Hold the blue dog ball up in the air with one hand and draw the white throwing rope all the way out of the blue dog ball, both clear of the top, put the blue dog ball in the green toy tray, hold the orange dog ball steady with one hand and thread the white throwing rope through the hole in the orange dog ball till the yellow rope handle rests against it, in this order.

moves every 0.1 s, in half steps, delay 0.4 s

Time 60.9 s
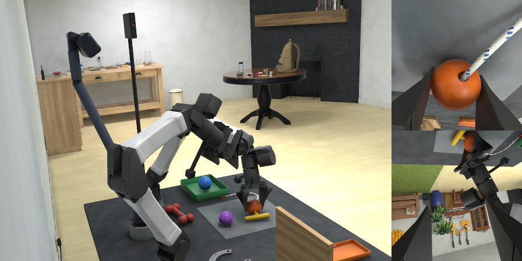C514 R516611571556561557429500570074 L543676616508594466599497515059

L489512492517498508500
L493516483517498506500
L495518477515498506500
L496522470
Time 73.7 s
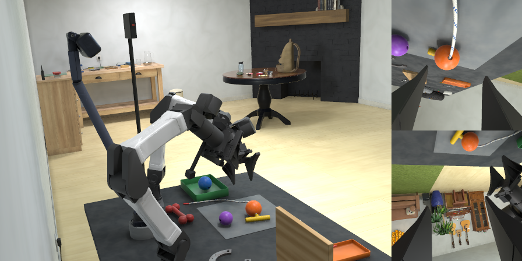C514 R516611571556561557429500570074 L536654639526578444591498540075

hold
hold
hold
hold
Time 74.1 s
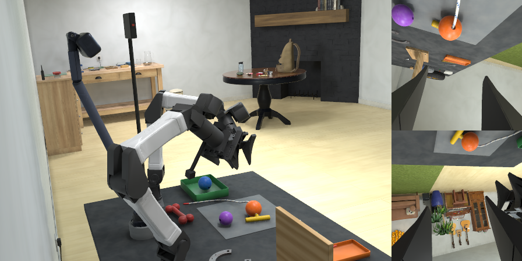C514 R516611571556561557429500570074 L536642640531570436591499542075

hold
hold
hold
hold
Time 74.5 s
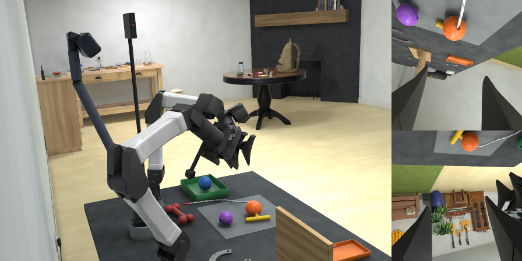C514 R516611571556561557429500570074 L535642640530570435591500542075

hold
hold
hold
hold
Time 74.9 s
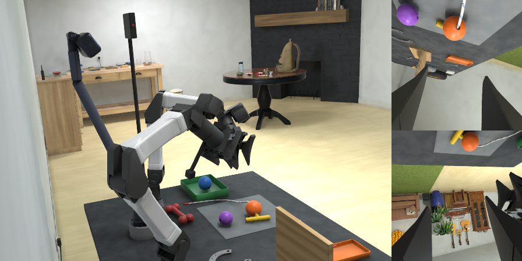C514 R516611571556561557429500570074 L535642640530570435591501542075

hold
hold
hold
hold
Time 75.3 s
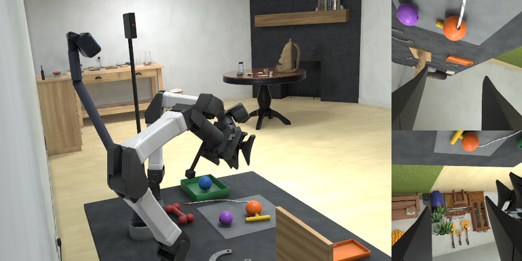C514 R516611571556561557429500570074 L535642640530570435591501542075

done
